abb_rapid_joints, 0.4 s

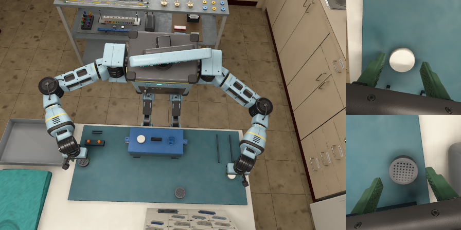R joints 108 69 -93 99 85 -80 30, 484 -424 72, 1 0 -100, 1 -100 0, 74. L joints 95 59 -78 86 81 -83 25, 531 413 44, 0 -1 -100, -2 -100 1, 60. Torso joints 420. Base. Camera 892 14 1358, -48 4 -88, -2 100 5
T_ROB_R: MoveAbsJ [107.5,68.9,-92.7,99.0,85.3,-80.1,30.1], vmax, fine, tool0;
T_ROB_R: g_MoveTo 74.2;
T_ROB_L: MoveAbsJ [94.7,59.5,-77.8,86.3,80.6,-83.2,25.2], vmax, fine, tool0;
T_ROB_L: g_MoveTo 60.4;
Set_torso [420.3];
Set_base [0.0,0.0,0.0];

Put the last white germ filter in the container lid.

T_ROB_L: MoveAbsJ [93.1,59.5,-78.0,86.1,80.0,-81.6,25.0], vmax, fine, tool0;
